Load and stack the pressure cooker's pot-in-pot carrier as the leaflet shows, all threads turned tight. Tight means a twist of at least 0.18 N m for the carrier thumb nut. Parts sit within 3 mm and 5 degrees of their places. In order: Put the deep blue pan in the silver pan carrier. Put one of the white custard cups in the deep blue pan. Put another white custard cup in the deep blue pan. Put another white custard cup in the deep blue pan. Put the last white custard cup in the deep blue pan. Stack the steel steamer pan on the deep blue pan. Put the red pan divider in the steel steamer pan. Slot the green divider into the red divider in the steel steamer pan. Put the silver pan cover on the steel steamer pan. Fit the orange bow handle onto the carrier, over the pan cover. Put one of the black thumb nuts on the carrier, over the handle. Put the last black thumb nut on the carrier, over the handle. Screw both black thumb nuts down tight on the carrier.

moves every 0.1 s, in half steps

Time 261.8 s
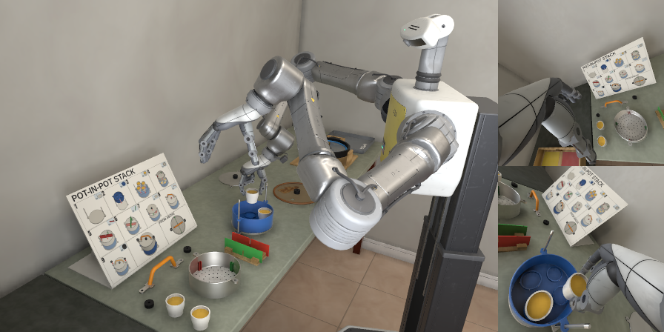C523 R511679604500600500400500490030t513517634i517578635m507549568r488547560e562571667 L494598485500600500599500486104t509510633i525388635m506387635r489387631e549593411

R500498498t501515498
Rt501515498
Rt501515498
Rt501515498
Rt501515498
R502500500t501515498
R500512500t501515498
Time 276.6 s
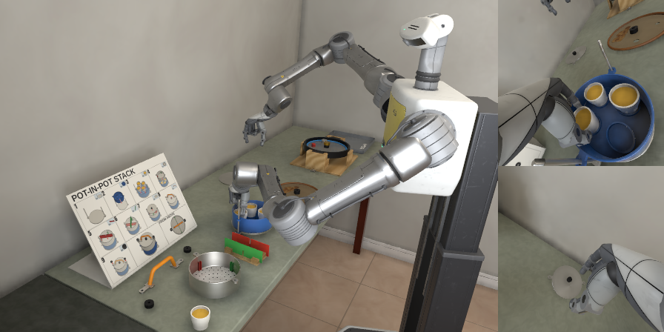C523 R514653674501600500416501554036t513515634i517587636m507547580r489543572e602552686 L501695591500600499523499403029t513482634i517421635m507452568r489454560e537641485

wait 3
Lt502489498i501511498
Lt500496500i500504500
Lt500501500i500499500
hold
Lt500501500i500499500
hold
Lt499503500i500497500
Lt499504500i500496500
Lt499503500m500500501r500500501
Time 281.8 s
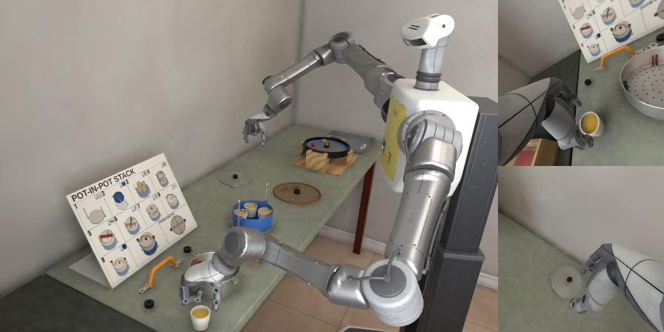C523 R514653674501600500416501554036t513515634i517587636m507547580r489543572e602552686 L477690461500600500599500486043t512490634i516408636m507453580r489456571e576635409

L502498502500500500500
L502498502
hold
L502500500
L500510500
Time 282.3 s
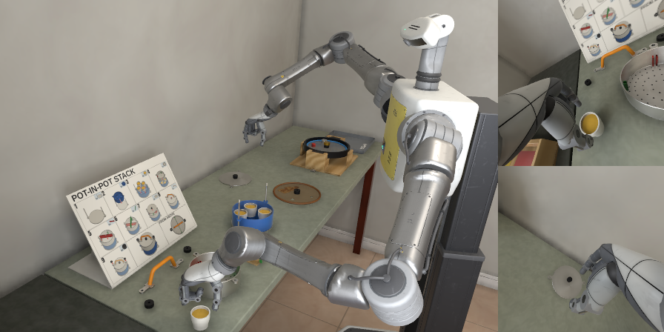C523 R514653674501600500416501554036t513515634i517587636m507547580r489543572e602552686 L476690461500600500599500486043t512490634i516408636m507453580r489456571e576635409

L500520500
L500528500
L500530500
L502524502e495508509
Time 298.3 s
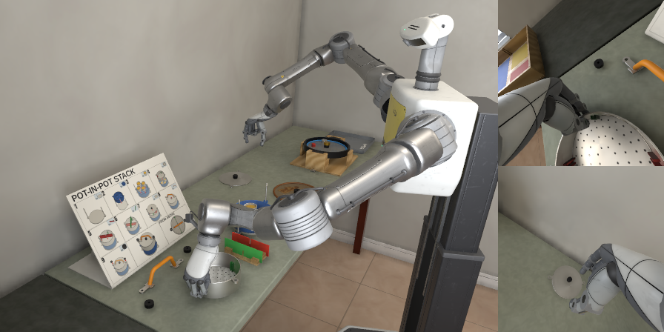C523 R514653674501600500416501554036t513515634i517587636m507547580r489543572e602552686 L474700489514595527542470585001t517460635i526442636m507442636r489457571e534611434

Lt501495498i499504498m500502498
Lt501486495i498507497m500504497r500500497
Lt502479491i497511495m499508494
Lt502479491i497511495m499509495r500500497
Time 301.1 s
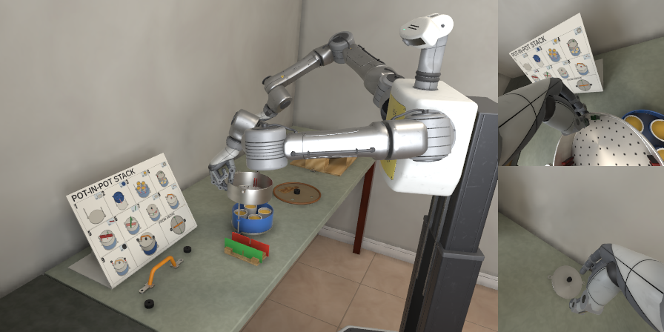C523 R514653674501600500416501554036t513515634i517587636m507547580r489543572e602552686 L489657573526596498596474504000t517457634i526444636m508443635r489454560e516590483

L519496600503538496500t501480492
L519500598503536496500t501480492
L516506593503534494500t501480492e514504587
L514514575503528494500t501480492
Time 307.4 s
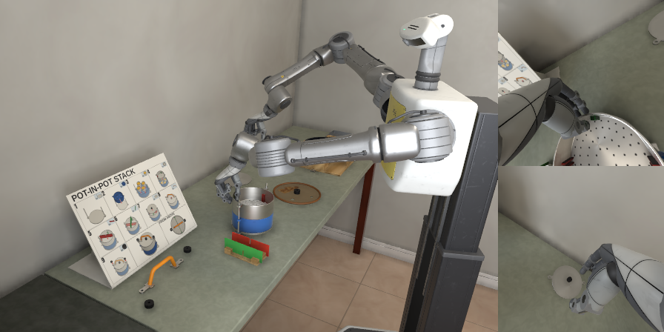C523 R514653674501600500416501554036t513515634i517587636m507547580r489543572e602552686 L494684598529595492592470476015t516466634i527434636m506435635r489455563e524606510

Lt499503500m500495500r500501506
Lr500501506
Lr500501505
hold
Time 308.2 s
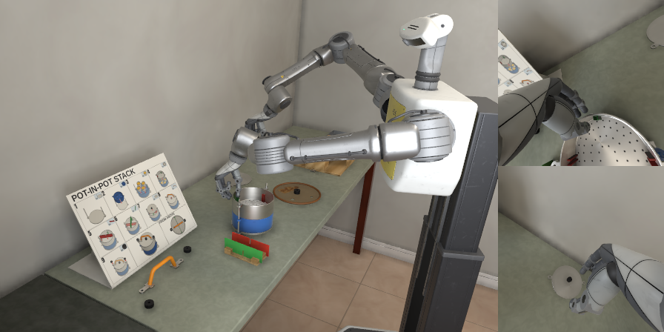C523 R514653674501600500416501554036t513515634i517587636m507547580r489543572e602552686 L494678598528596492592470475017t516466634i526433636m506433635r489456571e523604509

L507430479506522503500
L513442460512538502500
L517464447516552502500
L518478441519560504500
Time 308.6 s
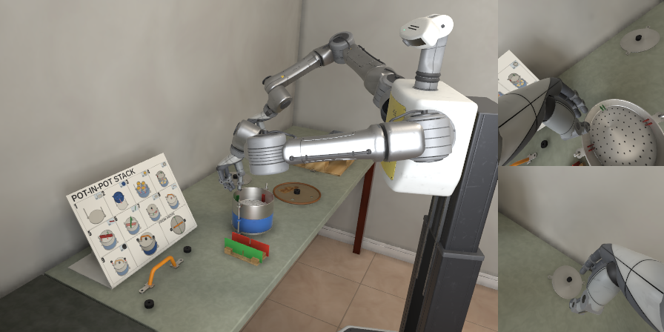C523 R514653674501600500416501554036t513515634i517587636m507547580r489543572e602552686 L496668590523597493580477445017t516466634i526433636m506433635r489456571e518598493

L518484441517562504500e493490406
L518486441517564506500e497484416
L519488443515564506500
L518490441513562504500
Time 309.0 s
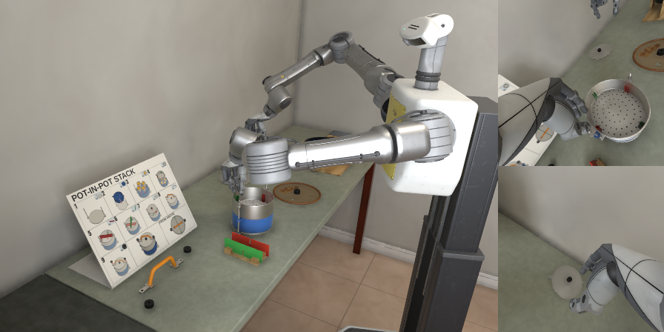C523 R514653674501600500416501554036t513515634i517587636m507547580r489543572e602552686 L499665578515599495547488412017t516466634i526433636m506433635r489456571e517595473

L518492441513562504500
L518494441513564504500
L518498441511564507500
L519504443509564507500
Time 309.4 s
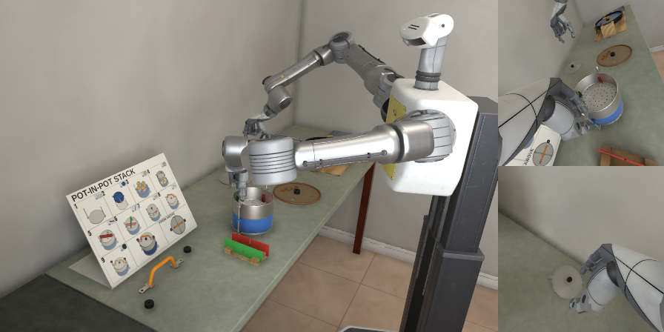C523 R514653674501600500416501554036t513515634i517587636m507547580r489543572e602552686 L502664566508600498502498400017t516466634i526433636m506433635r489456571e518589461

L519516443507564507500
L518532441505564507500
L517550443505562507500
L514572454503550506500
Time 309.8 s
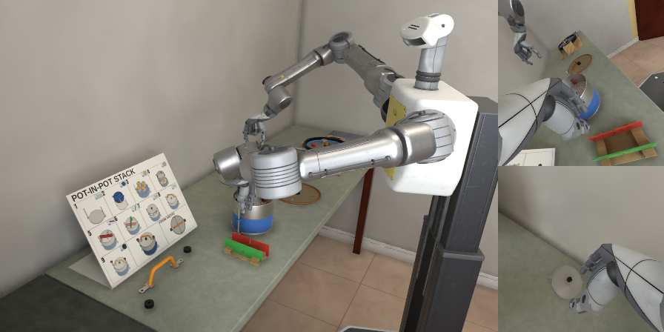C523 R514653674501600500416501554036t513515634i517587636m507547580r489543572e602552686 L505673554501600500458501409017t516466634i526433636m506433635r489456571e521594455

L512586468501536504500
L508578483500520502500e505550520
L505558491
L503530496
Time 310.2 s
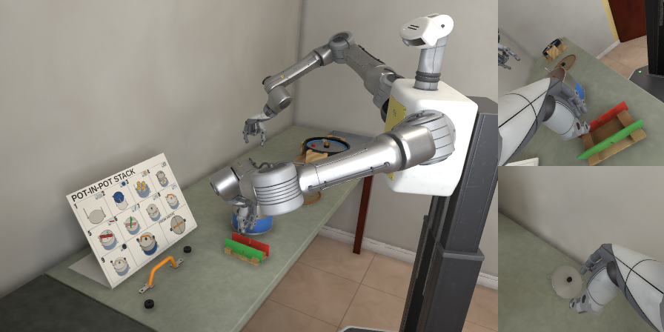C523 R514653674501600500416501554036t513515634i517587636m507547580r489543572e602552686 L506688551500600500447501415017t516466634i526433636m506433635r489456571e522604457

hold
hold
hold
L502510500
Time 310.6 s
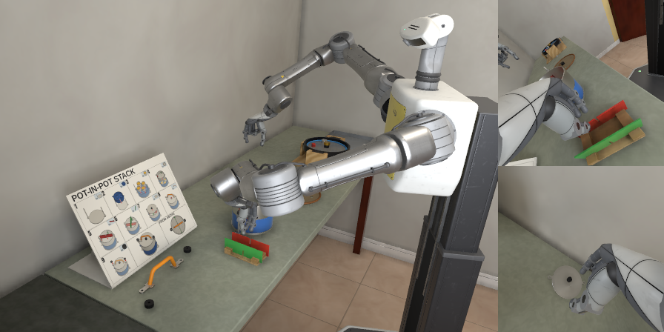C523 R514653674501600500416501554036t513515634i517587636m507547580r489543572e602552686 L506688551500600500447500415017t516466634i526433636m506433635r489456571e522605457

L504522501
L504528499
L504530497
L504530497
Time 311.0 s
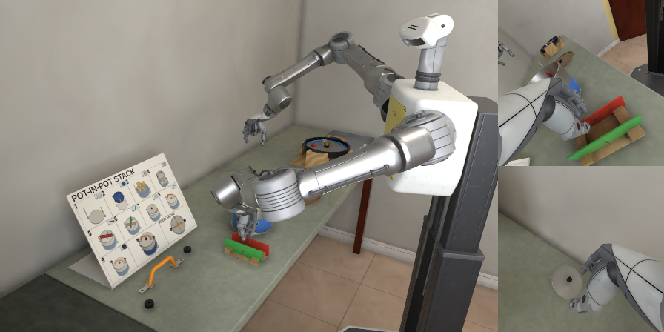C523 R514653674501600500416501554036t513515634i517587636m507547580r489543572e602552686 L507695551500600500447500415017t516466634i526433636m506433635r489456571e523609458

L502528498
L502524498
L502516500
hold
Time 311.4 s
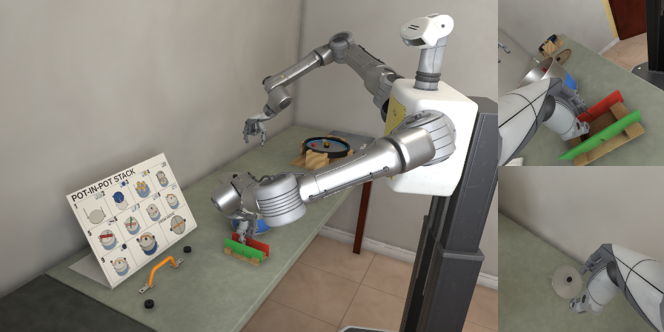C523 R514653674501600500416501554036t513515634i517587636m507547580r489543572e602552686 L507700551500600500447500415017t516466634i526433636m506433635r489456571e524612459

L502500498
Lt500498500i500502500m500501500
Lt501495500i500505500m500504500
Lt501495500i500505500
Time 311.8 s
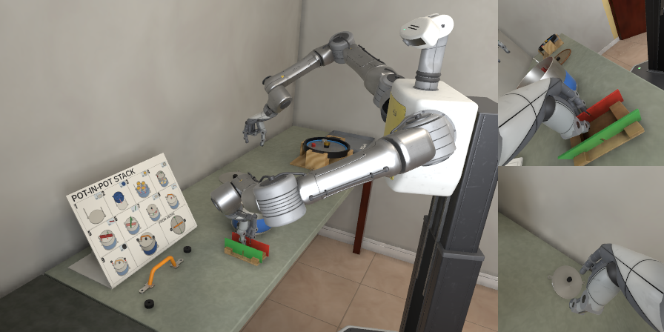C523 R514653674501600500416501554036t513515634i517587636m507547580r489543572e602552686 L507700551500600500447500415011t516463634i526436636m506435635r489456571e524613459

Lt501495500i500506500m500504500
Lt501495500i500506500m500504500
Lt501496500i500506500m500504500
Lt501495500i500505499m500504500
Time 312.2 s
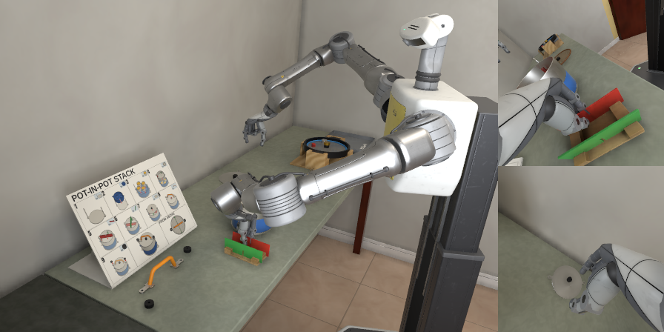C523 R514653674501600500416501554036t513515634i517587636m507547580r489543572e602552686 L507700551500600500447500415002t517459635i526442636m506440635r489456571e524613459

Lt500500499i499501499m500504500
Lt500500499m500504500
Lt501494498i499504499m500501499
Lt502486496i499507498m500502498r500500498
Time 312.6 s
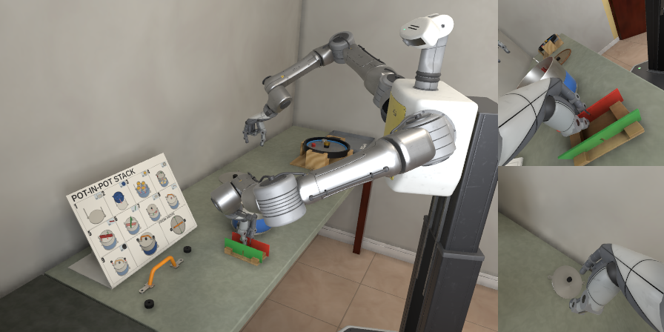C523 R514653674501600500416501554036t513515634i517587636m507547580r489543572e602552686 L507700551500600500447500415000t517459634i526443636m507442635r489456571e524613459

Lt502480494i498509497m500505497r500500497
Lt502481493i497510496m500507496r500500497
Lt502483494r500500497
Lt502483494i497511496r500500497
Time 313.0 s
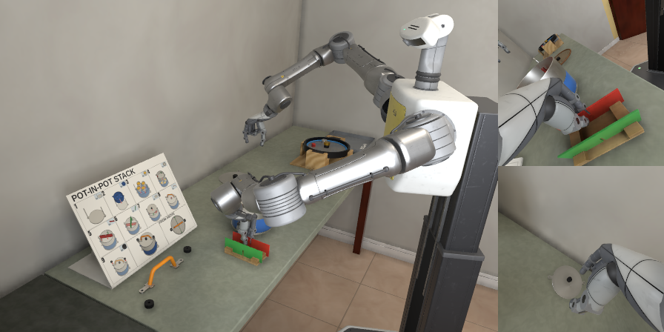C523 R514653674501600500416501554036t513515634i517587636m507547580r489543572e602552686 L507700551500600500447500415000t517457634i525443636m507442635r489456567e524613459

Lt502483494r500500497
Lt502483494r500499497
L502496498t502483494r500499497
L502482498t502483494r500499497e494486503
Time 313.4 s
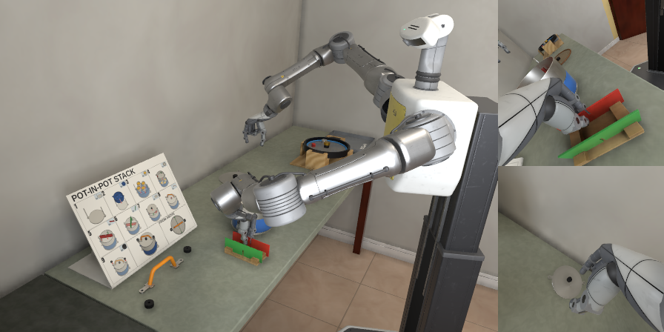C523 R514653674501600500416501554036t513515634i517587636m507547580r489543572e602552686 L507699551500600500447500415000t517457635i525443636m508442635r489455563e524613459

L502462500t502483494r500499497
L502436500t502483494m499506497
L502416502500498500500t502483494r500499499
L501400508500488500500t502483493e488440487
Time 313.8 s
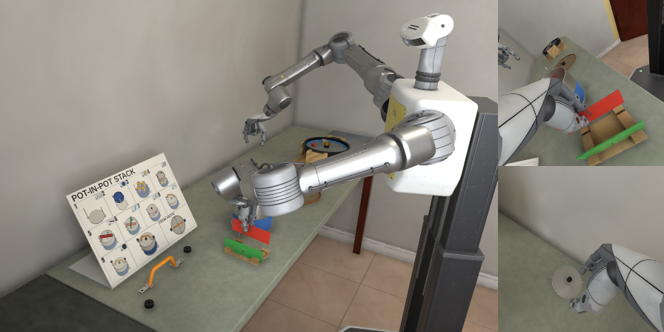C523 R514653674501600500416501554036t513515634i517587636m507547580r489543572e602552686 L507685552500600500449500414000t517457635i525443636m507442634r489454560e522605457

L504400518498476498500t502483493e488432489
L504410530498464498500t502483493e490440497
L505426540498454498500t502483494e491446505
L506442544498448498500t502483494
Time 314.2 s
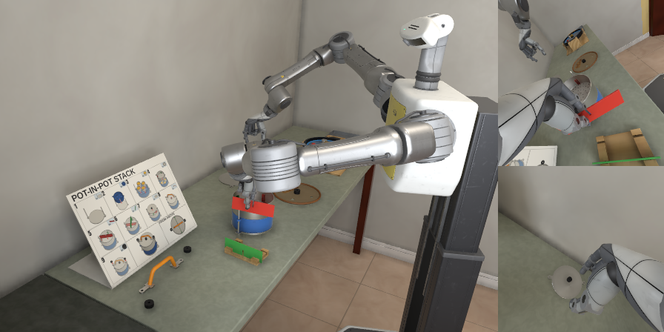C523 R514653674501600500416501554036t513515634i517587636m507547580r489543572e602552686 L507667559500600498475498403000t517457634i525443636m507442634r489454560e520590455

L506458544498448498500t502483494
L508472543498448498500t502483493
L508480543498446498500t502483493
L508484543498448500500t502483493
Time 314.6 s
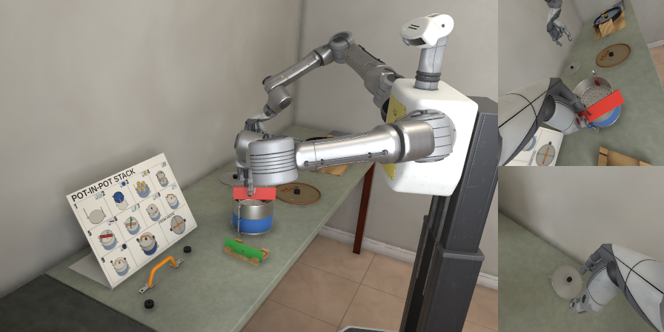C523 R514653674501600500416501554036t513515634i517587636m507547580r489543572e602552686 L508661569503600496514496401000t517457634i525443636m507442634r489454560e519589459

L506488546498448502500t502483494
L506492546498446502500t502483494
L506496544498446500500t502483494
L506500544496446501500t502483494
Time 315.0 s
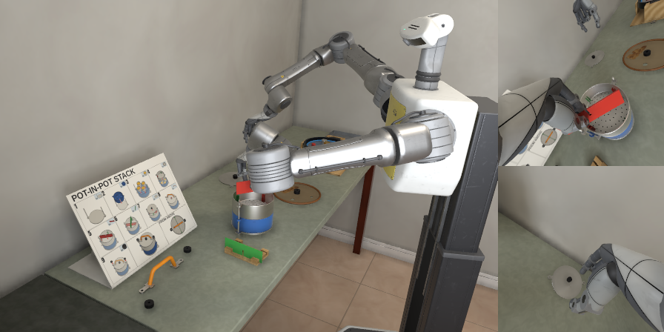C523 R514653674501600500416501554036t513515634i517587636m507547580r489543572e602552686 L509659579505600495551494414000t517457634i525443636m507442634r489454560e518597469

L506504544494448503500t502483494
L506516544494448503500t502483494
L505530540496452503500t502483494e507532580
L505538526496468503500t502483494e509532555
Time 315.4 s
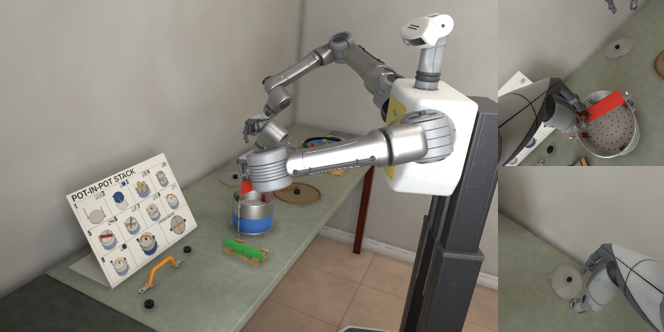C523 R514653674501600500416501554036t513515634i517587636m507547580r489543572e602552686 L510664589505600494578492438000t517457635i525443636m507442634r489454560e519604484

L503538510498484500500t502483493i498511495e510530529
L502524500t502483493
L501508496t502483494
L503500496500500502500t502483494
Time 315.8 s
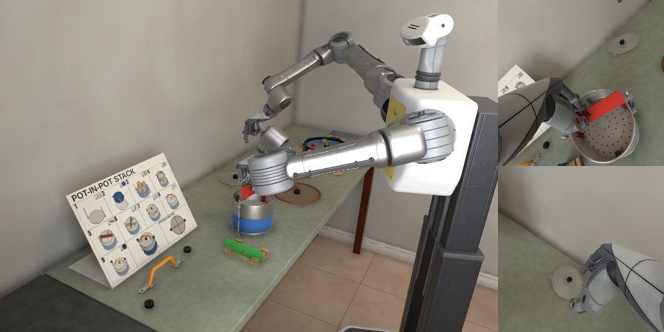C523 R514653674501600500416501554036t513515634i517587636m507547580r489543572e602552686 L510668589506600494580492441000t517457634i526444635m507442635r489454560e520608488

Lt502483494
Lt502483494
Lt502483494
L501498496507496505500t502483494
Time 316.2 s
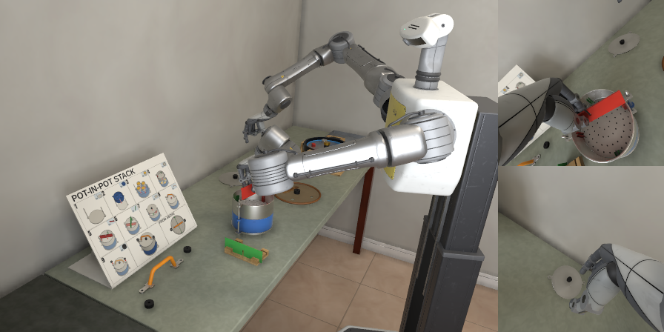C523 R514653674501600500416501554036t513515634i517587636m507547580r489543572e602552686 L510668589505600494581493442000t517457635i526444635m507442635r489454560e520608488

L501500496512492511500t502483494
L503502494514490514500t502483494
L503502496514490512500t502483494
L503506496509494507500t502483494
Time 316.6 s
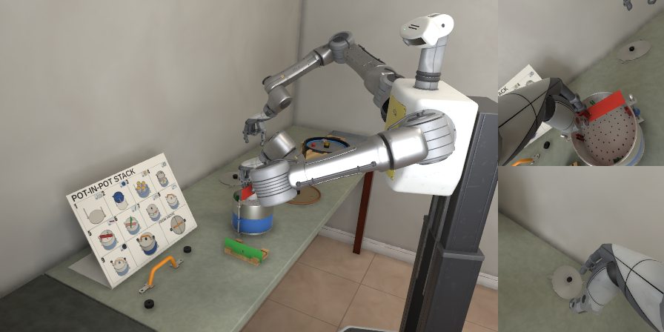C523 R514653674501600500416501554036t513515634i517587636m507547580r489543572e602552686 L510669589496600504585505447000t517457635i526444635m507442635r489454560e522614485

L502512498t502483494
L502516498t502483494
L502518498
L502520498
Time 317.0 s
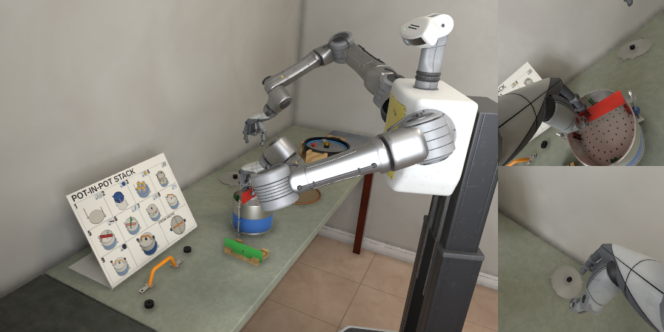C523 R514653674501600500416501554036t513515634i517587636m507547580r489543572e602552686 L510673589496600504585506447000t517457635i526444635m507442635r489454560e523617484

L502520498
L502512498
hold
hold
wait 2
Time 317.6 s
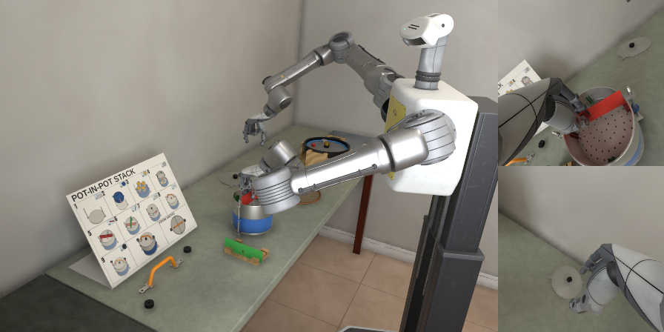C523 R514653674501600500416501554036t513515634i517587636m507547580r489543572e602552686 L510675589496600504585506447000t517457635i526444635m507442635r489454560e524619484

L501500496500498502500
L501504496
L504506497
L504506497e498498502
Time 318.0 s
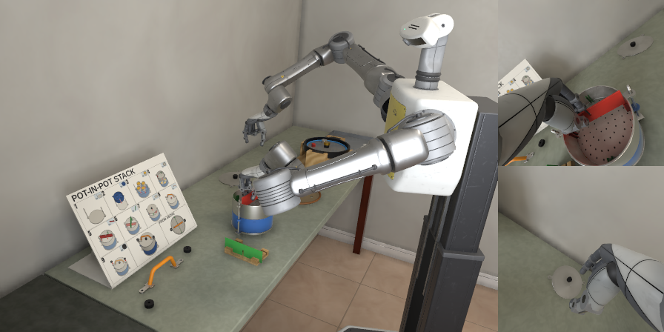C523 R514653674501600500416501554036t513515634i517587636m507547580r489543572e602552686 L510676589495600504585506448000t517457635i526444635m507442635r489454560e524620484

L502506498
hold
hold
hold
L502508500
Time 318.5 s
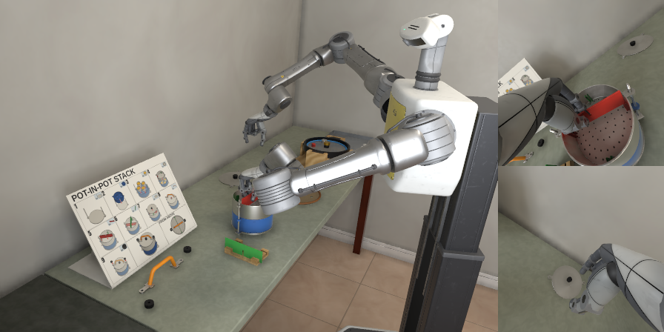C523 R514653674501600500416501554036t513515634i517587636m507547580r489543572e602552686 L510677589495600504585506448000t517457635i526444635m507442635r489454560e524619484

L502520500500500498500
L502524498
L502524498
L504518497
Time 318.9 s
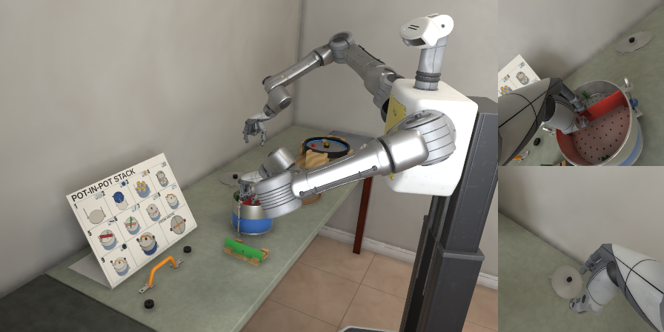C523 R514653674501600500416501554036t513515634i517587636m507547580r489543572e602552686 L510682589496600504585505448000t517457635i526444635m507442635r489454560e525622485

L504514497
Li497512496m499505498
hold
hold
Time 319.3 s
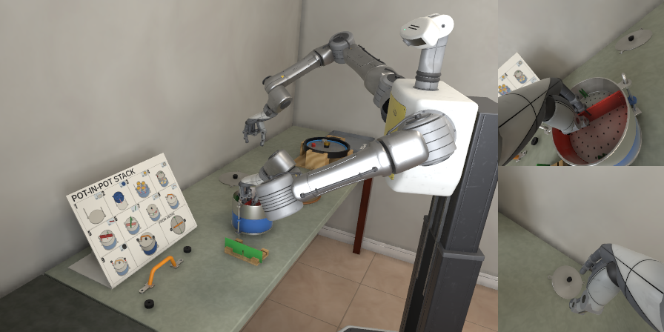C523 R514653674501600500416501554036t513515634i517587636m507547580r489543572e602552686 L510684589496600504585505448000t517457635i527444636m507442635r489454560e526624485

hold
Lt502491497i498506498m500503499
Lt500499500i500499500m501500500
Lt500501500m500499500
Li500499500
Lt500501500i500499500m499499500
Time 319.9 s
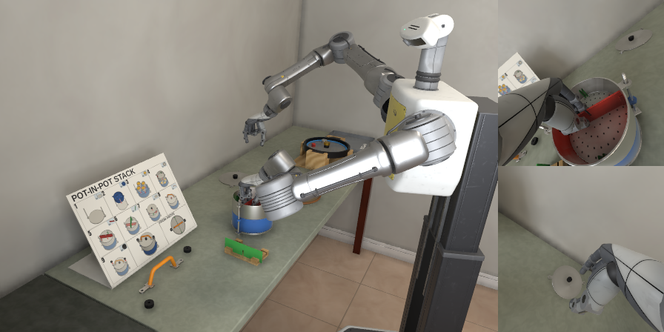C523 R514653674501600500416501554036t513515634i517587636m507547580r489543572e602552686 L510684589496600504585505448002t517459635i527442636m507440635r489454560e526624485

Lm500498500
Lt499504499i500495499m500495499
Lt499507499i499491499m500492500r500502505
Lm500494500r500501506
Lt499503500i499495500m500498501r500501506
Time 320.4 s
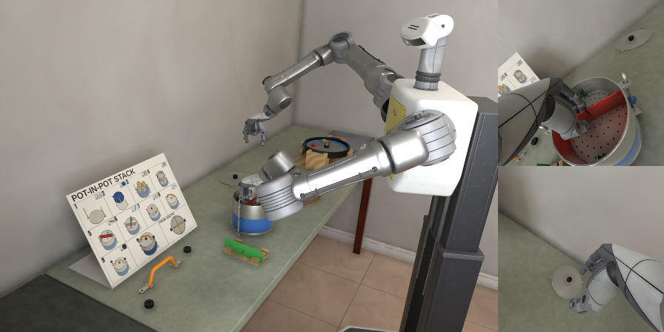C523 R514653674501600500416501554036t513515634i517587636m507547580r489543572e602552686 L510684589496600504585505448015t516465634i527434635m507433635r489455565e526624485

Li499499500r500501506
hold
Lr500501503
hold
Lr500500501
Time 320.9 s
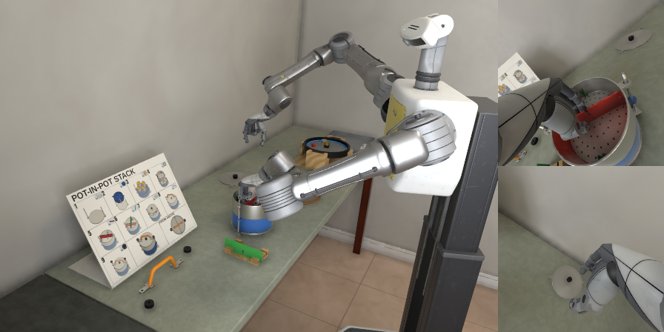C523 R514653674501600500416501554036t513515634i517587636m507547580r489543572e602552686 L510684589496600504585505448016t516466634i526433635m507433636r489457571e526624485

hold
hold
L502476498
L499450496t500501500i500499500m500499500e486470500
L499422494500504500500e477448495
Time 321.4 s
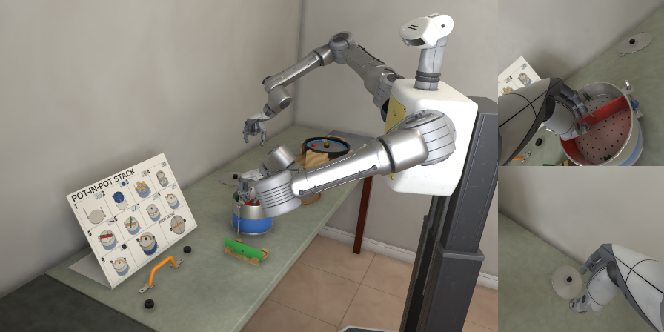C523 R514653674501600500416501554036t513515634i517587636m507547580r489543572e602552686 L510678589496600504585505448017t516466634i526433635m507433636r489456571e525621484

L498406488500512500500e473436481
L493420465498532500500e475428447
L488446443496552501500
L485474431496564501500
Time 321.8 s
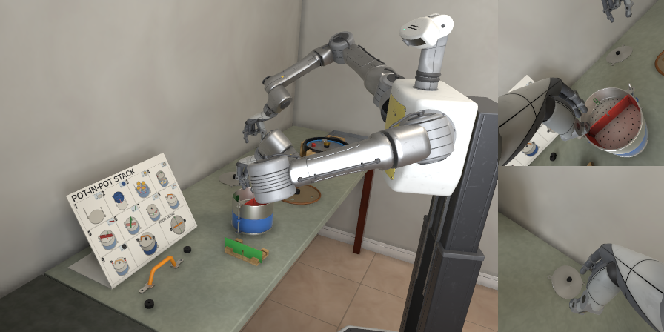C523 R514653674501600500416501554036t513515634i517587636m507547580r489543572e602552686 L508663581496600503567505426018t516467634i526432635m507432636r489456571e520606473

L484498427498568498500
L485514429498568498500
L487524431496568499500e498416454
L487530431497568496500e493392481
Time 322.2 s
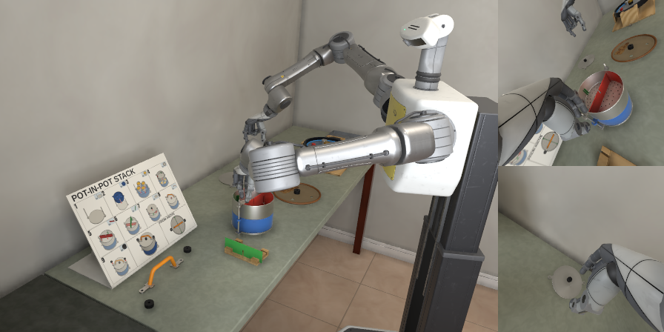C523 R514653674501600500416501554036t513515634i517587636m507547580r489543572e602552686 L505667566498600501522502402018t516467634i526432635m507432636r489456571e520592457

Re494500499 L487530433497564496500e489360526
L482526442498552498500e489370554
L479522452498540500500e495440535
L489520461498534500500
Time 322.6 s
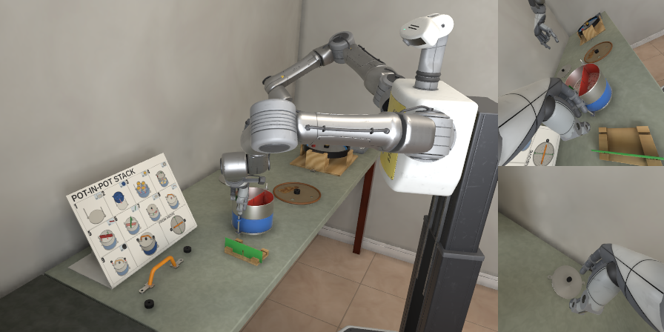C523 R514653674501600500416501554036t513515634i517587636m507547580r489543572e602552686 L501673555499600501486501401018t516467634i526432635m507432636r489456571e518570462

L494526458498538498500
L491546445498550498500
L490562441498554498500
L494562458500540498500
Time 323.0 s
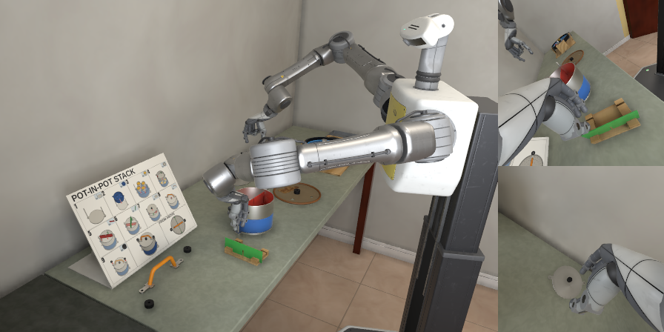C523 R513653674501600500416501554036t513515634i517587636m507547580r489543572e602552686 L499683544500600501453501412018t516467634i526432635m507432636r489456571e520589455

L497552480500522498500e501552520
L501530492e500524514
L501508496498502500500
hold
